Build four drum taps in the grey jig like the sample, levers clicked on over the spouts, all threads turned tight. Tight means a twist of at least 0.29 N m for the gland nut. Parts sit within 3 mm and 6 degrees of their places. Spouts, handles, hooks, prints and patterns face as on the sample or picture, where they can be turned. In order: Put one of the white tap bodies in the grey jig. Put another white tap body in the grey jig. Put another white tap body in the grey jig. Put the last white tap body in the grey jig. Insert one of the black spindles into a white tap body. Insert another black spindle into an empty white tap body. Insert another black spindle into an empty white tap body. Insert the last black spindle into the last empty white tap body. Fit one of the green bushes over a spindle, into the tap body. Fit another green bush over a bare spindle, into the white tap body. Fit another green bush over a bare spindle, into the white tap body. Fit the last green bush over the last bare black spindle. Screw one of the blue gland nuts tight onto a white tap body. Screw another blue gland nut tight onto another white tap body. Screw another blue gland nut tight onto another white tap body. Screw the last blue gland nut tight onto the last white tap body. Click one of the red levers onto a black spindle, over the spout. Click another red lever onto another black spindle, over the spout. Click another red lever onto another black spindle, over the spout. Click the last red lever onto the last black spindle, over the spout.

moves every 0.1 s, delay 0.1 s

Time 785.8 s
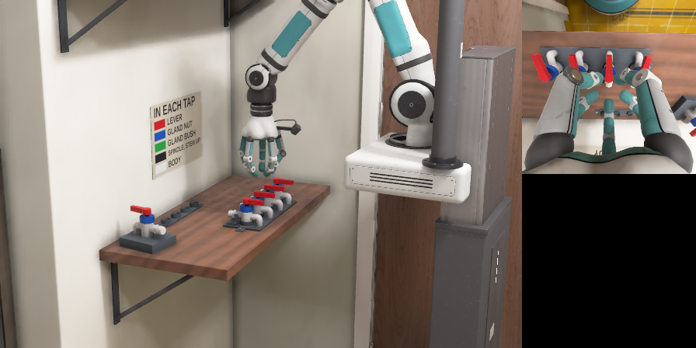C515 R498633767500600501403500476041t500471647i526491647m516523646r483523647l473491647e565498740

R509494497
R506498498
R503499500
hold
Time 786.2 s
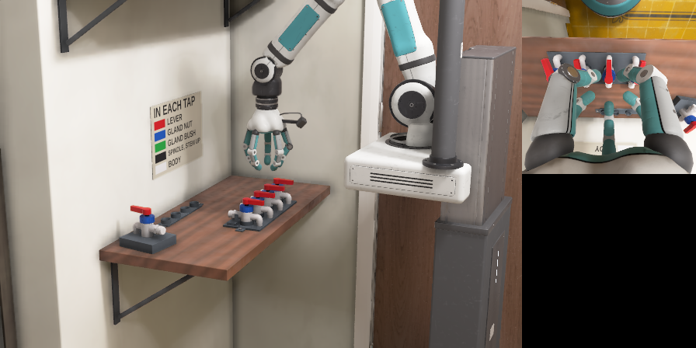C515 R501629766500600501403500476050t500467647i531490647m519527646r481527647l469490647e569496738

hold
hold
hold
hold
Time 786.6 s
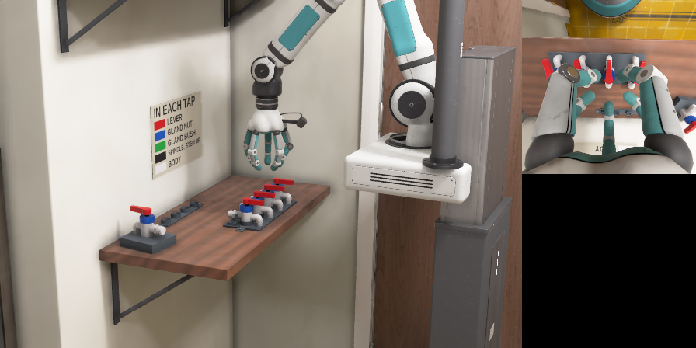C515 R501629766500600501403500476050t500467647i531490647m519527646r480527647l469490647e569496738

hold
hold
hold
hold
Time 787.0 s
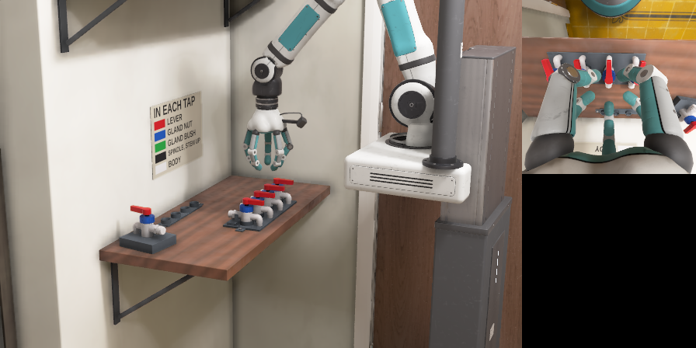C515 R501629766500600501403500476050t500467647i531490647m519527646r480527647l469490647e569496738

done
